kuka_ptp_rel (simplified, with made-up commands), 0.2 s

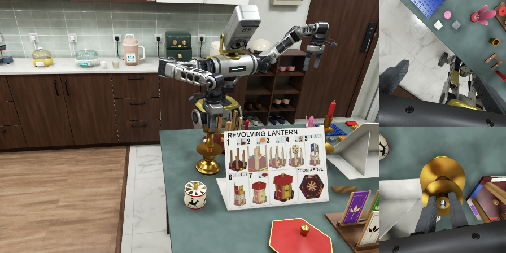R joints 117 59 -113 84 104 -91 -61, 478 -372 214, 0 0 -100, -99 11 0, 21. L joints 8 122 18 108 -50 103 -140, 303 364 373, 0 0 -100, 25 -97 0, 110. Torso joints 389. Base. Camera 1336 -893 746, -79 39 -47, 42 90 3

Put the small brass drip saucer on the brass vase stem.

R: PTP_REL {A1 -0.41, A2 0.31, A3 -0.05, A4 0.50, A5 -0.28, A6 0.50, A7 0.19}
R: GRIP(0.0)
